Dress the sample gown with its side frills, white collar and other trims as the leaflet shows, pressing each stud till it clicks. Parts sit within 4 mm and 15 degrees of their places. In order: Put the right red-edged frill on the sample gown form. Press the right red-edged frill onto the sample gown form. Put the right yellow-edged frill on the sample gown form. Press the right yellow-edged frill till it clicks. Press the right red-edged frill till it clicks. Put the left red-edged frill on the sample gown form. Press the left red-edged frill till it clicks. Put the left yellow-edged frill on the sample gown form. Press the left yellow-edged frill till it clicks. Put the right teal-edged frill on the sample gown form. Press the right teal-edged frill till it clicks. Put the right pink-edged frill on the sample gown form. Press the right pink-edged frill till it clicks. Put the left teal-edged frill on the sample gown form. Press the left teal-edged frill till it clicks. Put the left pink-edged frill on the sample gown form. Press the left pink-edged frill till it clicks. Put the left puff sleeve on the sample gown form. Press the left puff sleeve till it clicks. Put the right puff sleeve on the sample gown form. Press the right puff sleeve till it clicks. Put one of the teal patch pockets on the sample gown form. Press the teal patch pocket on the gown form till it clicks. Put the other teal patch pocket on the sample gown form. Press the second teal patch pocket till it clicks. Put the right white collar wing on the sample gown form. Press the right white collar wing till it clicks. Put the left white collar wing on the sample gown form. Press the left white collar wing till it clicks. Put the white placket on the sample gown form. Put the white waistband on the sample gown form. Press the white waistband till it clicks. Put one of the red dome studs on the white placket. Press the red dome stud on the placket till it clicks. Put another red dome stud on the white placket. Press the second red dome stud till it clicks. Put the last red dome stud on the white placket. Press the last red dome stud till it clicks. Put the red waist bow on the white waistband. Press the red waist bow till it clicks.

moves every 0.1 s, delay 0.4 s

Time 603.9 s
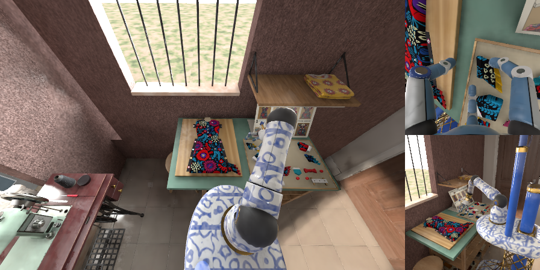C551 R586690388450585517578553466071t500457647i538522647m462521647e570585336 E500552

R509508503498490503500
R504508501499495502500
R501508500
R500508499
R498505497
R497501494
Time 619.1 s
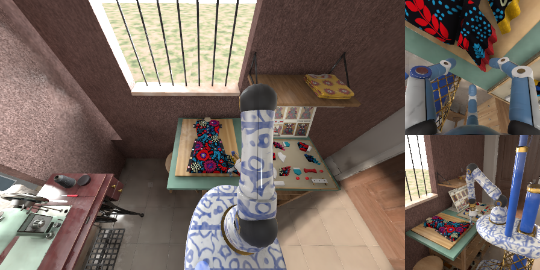C551 R555696330493599488600507500070t500457647i537521646m463522647e537556326 E500552

R499500500
R498500500
R498500501
R498500501
hold
hold
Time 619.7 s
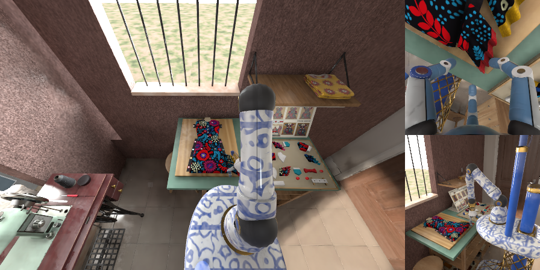C551 R554696331493599488600507500070t500457647i537521646m463522647e536556326 E500552

hold
R501499500
R503498501
R503492501
R502486501
R501486504501500498500
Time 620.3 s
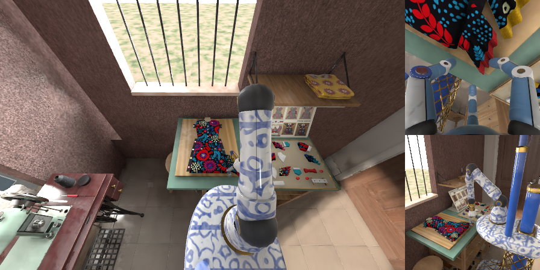C551 R553696331493599488600507500070t500457647i537521646m463522647e536557326 E500552

R499489509502500496500
R498494515504499494500
R498497518505499493500
R498499520505500492500
R497500520505500492500
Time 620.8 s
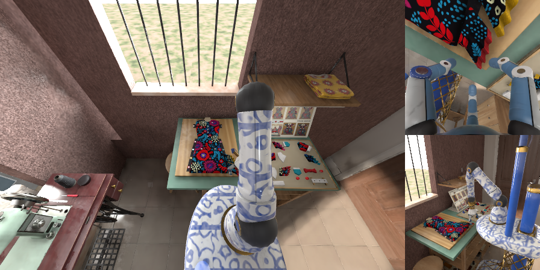C551 R554691333495599489600505500070t500457647i537521646m463522647e533553323 E500552

R497500519505500493500
R498500516504500494500
R499499509503500496500
hold
R500500500
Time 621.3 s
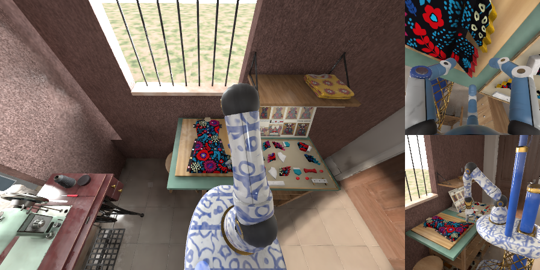C551 R553690343507600497600493500070t500457647i537521646m463522647e524553321 E500552

hold
hold
hold
hold
hold
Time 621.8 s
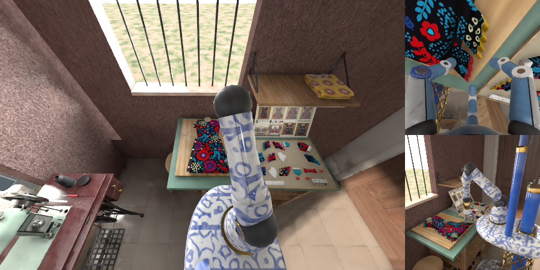C551 R553689346512599500599488500070t500457647i537521646m463522647e519554321 E500552

hold
R500500499
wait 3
R501501500498500499500
R501502499497500498500
R500504499
R500506500
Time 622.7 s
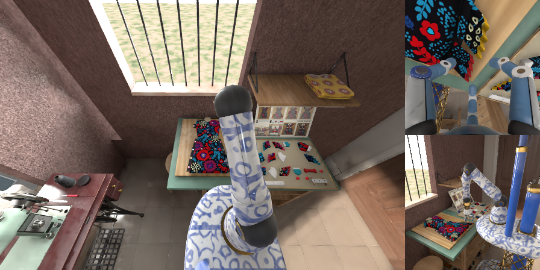C551 R553689346512599500599488500070t500457647i537521646m463522647e520554321 E500552

R500508500
R500509500
R500511500
R501514500
R501514500t500497502
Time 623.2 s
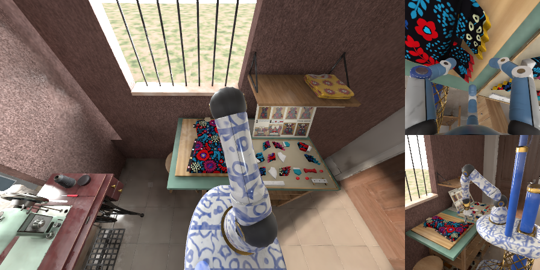C551 R553692346514599498599486500070t500457647i537521646m463522647e517557323 E500552

hold
Rt500494504
Rt500493504
R503510500t500491504m499500500
R502505500500500497500t500490504
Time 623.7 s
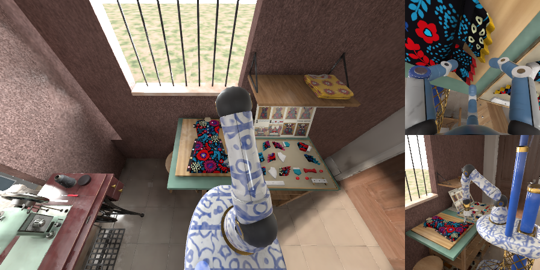C551 R553694346510599498599490501067t500461644i537521646m463522647e521558325 E500552

R501498499500500498500t500489504
R501494499t500489503
R504491498499500497500t500492501
R516492495498499499500t500502499
R529495491498499504500t500505498
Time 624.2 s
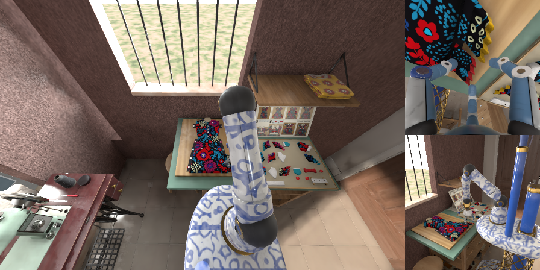C551 R553693346509600499600491501068t500460646i537521646m463521647e523557325 E500552

R544499485497498509500t500505498
R554502482497497512500t500503499
R560503482497496515500e569509504
R563503484497496516500
R564502489498496518500
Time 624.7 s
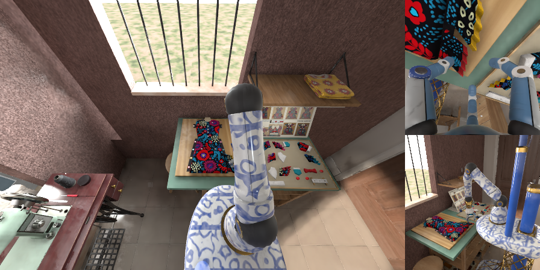C551 R561690342506600497600494502072t500454647i537521646m462521647e527554323 E500552

R564501494499496519500
R565501500500496519500
R565501504501495518500
R561502506502496517500
R553502507502497515500
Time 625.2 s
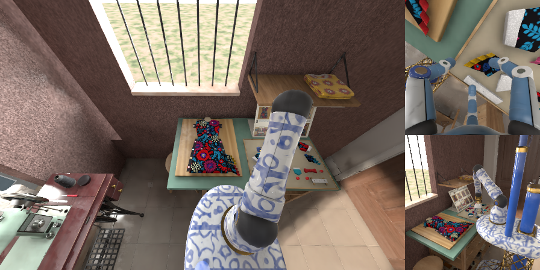C551 R592691335479597491597522509071t500456647i537521646m462521647e561560325 E500552

R539502506502498511500
R523502505502499506500
R510501503
hold
R500500501500500500500
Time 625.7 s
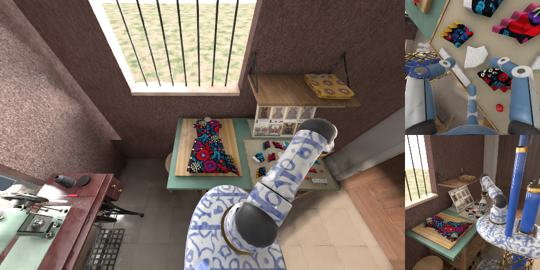C551 R622691336451587490585550517071t500456647i537521646m462521647e591583321 E500552

hold
R500500500
hold
hold
hold
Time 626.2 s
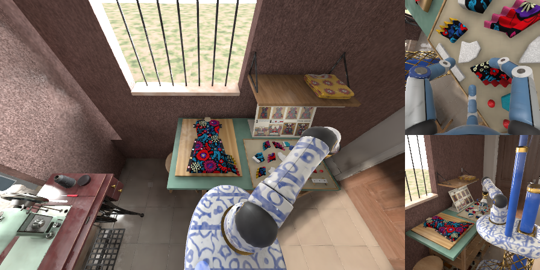C551 R626691337448585490583553518071t500456647i537521646m462521647e597591319 E500552

R500504500
R500509500
R501512500501501500500
R501511501
R501511500
R500511500500501500500
hold
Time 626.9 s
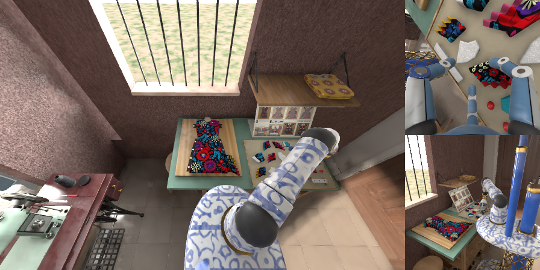C551 R626694337448585490583553518071t500456647i537521646m462521647e598592319 E500552

Rm499503501
R498504501i501503501m499505501
hold
R498503500t500503500i497501501m503503501
R498502500t500508500i495499501m505501501
R498500500t500505500i495499500
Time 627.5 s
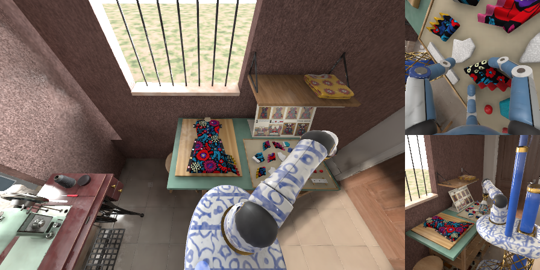C551 R627697337448585491583552517069t500456647i538520646m463518646e599596319 E500552

Rt500505500i495499500m505500501
Rt500505500i495498500m505500501
Rt500502500i497499500m503501500
Rt500501499i497499499m503500499
hold
R499499501
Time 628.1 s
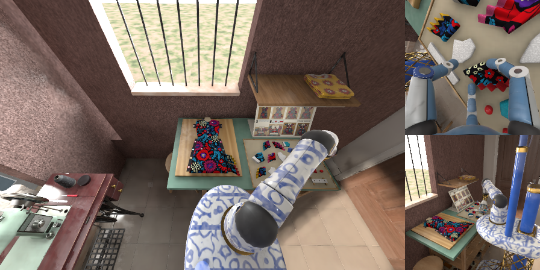C551 R627697337448585492583553517060t500462647i533519647m466518646e599595319 E500552

R500495500
R500490500
R500487500
R500488500m503500500
R500493500
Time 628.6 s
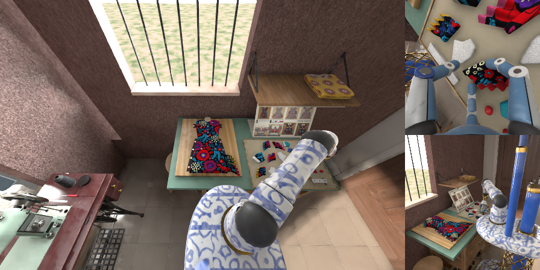C551 R627697337448585492583553517057t500465646i533518647m466517646e599595319 E500552

hold
hold
hold
hold
hold
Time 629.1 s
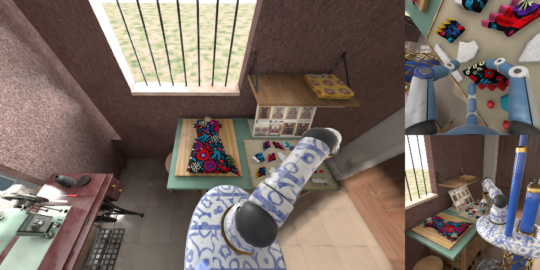C551 R627692337448585492583553517058t500465646i533518646m466518646e598592319 E500552

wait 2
R495494500502497499500
R489486500505494498500
R478473501508488496500
R469462502511482495500
R462453502513477494500e459437493
R459449502514475493500
R458447502513474493500
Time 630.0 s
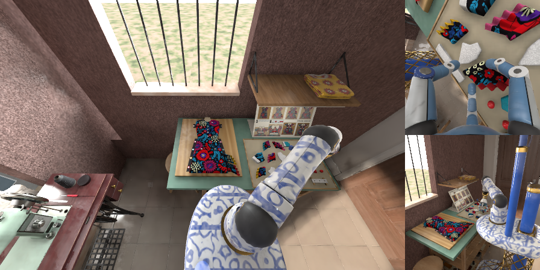C551 R624690337449586493583551522058t500465646i533518646m466518647e596587319 E500552

R457448502512473493500
R456449502511472492500
R454451502510472492500
R450458502509471492500
R445466503509470491500
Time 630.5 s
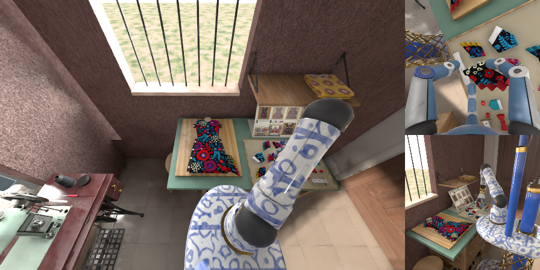C551 R606667339463593496572531562058t500465646i533518646m466518647e576556312 E500552

R440473503508469491500
R437478503507469491500
R435482503506468490500
R435485503505468489500
R435492503503468490500
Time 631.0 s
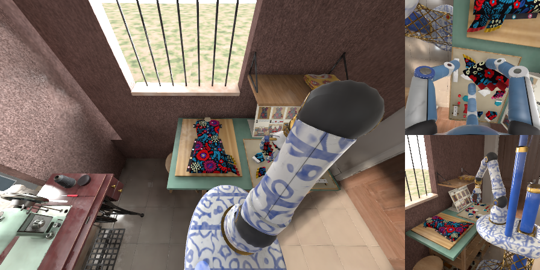C551 R581645340480598500533507594058t500465646i533518646m467518647e552535291 E500552

R435500503502468490500
R435507503501468489500
R434510503500468489500
R433511503499469489500
R434511503498469489500
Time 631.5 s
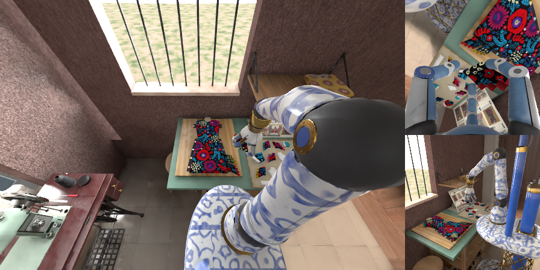C551 R552637342497600503483496598058t500465646i533518646m467518647e539529273 E500552

R434511503497469489500
R435513502496470489500
R440518502495471488500
R449526502495472488500
R461539502494474489500
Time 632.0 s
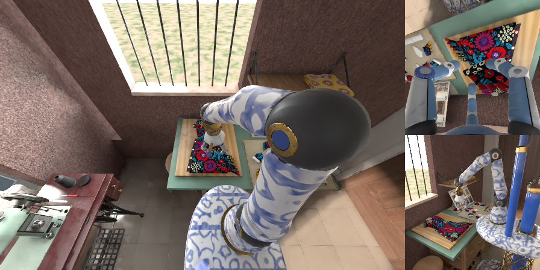C551 R515641344518598507428508569058t500465646i533518646m467518647e532531281 E500552

R471552501493475490500
R479559501493477490500
R483562500493478490500
R485560500493479491500
R488554501493482492500
